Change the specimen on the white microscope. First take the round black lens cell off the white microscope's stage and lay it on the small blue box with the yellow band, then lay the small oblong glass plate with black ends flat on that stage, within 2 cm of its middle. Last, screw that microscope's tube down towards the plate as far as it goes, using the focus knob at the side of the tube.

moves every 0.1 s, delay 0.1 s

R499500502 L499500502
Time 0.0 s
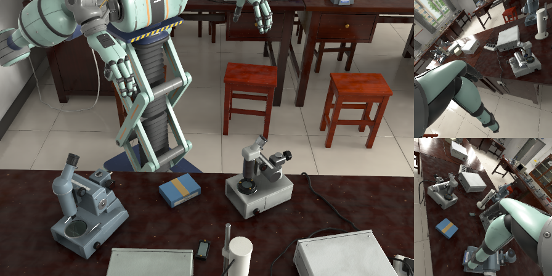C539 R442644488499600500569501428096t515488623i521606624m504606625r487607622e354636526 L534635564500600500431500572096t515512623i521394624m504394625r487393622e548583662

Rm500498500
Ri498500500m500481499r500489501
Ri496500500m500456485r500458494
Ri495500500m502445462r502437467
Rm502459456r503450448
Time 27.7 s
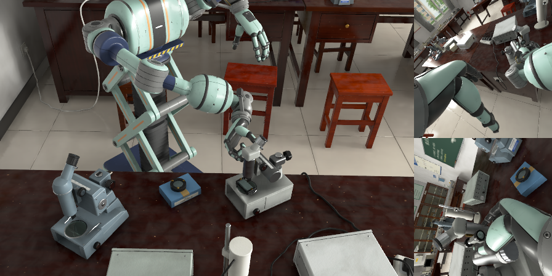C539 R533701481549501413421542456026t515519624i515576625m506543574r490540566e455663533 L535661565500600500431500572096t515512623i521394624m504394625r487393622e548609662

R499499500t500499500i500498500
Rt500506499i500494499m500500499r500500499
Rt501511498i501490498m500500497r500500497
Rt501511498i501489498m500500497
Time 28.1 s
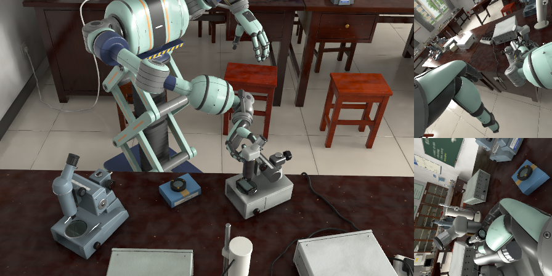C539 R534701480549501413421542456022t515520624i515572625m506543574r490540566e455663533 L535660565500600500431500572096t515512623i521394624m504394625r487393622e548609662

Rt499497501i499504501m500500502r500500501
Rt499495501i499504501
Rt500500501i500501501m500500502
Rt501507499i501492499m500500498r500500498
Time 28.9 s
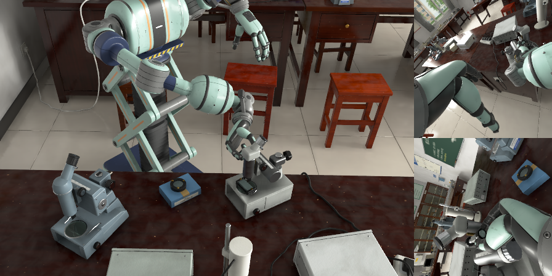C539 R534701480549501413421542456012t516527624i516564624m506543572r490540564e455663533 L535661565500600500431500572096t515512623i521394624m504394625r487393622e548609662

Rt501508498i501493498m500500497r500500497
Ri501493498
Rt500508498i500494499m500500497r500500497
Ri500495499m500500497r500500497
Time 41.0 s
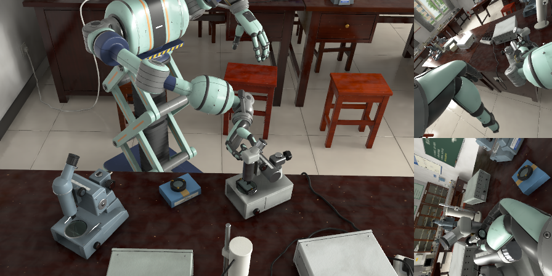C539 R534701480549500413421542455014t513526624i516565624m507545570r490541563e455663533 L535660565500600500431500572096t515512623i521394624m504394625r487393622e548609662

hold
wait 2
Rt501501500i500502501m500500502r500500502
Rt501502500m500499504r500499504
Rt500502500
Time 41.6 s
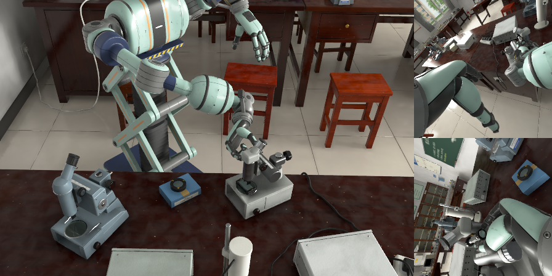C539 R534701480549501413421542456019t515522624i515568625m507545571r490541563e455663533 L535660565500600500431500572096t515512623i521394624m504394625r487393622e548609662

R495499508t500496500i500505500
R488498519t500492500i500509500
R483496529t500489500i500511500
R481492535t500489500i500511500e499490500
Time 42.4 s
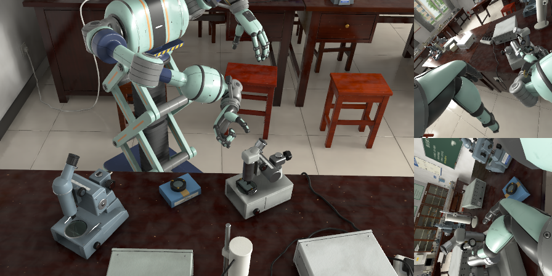C539 R524698498550501413421542455040t515509624i515585625m507544574r490540566e451655530 L535660565500600500431500572096t515512623i521394624m504394625r487393622e548609662

hold
R499499501
hold
hold
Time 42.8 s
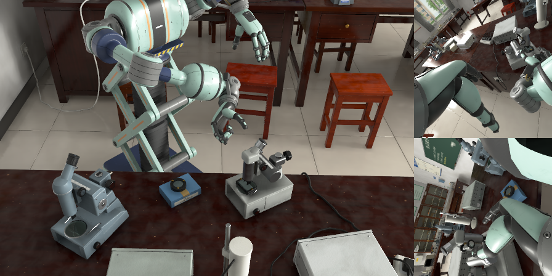C539 R523697499549501413421542456041t515508624i515585625m507544574r490540566e451655530 L535661565500600500431500572096t515512623i521394624m504394625r487393622e548609662

hold
hold
hold
hold
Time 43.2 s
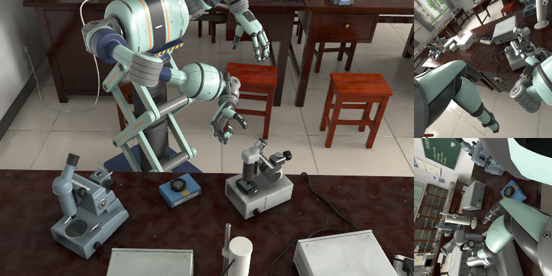C539 R523697500549501413421542456041t515508624i515585625m507544574r490540566e451655530 L535660565500600500431500572096t515512623i521394624m504394625r487393622e548609662

hold
hold
hold
hold
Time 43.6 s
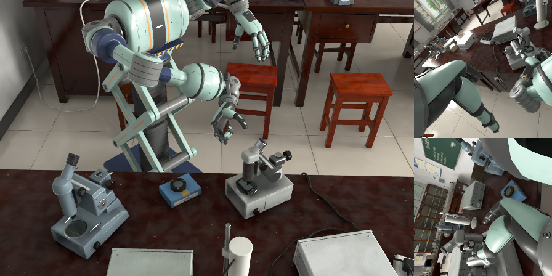C539 R523697500549501413421542456041t515508624i515585625m507544574r490540566e451655530 L535660565500600500431500572096t515512623i521394624m504394625r487393622e548609662

done
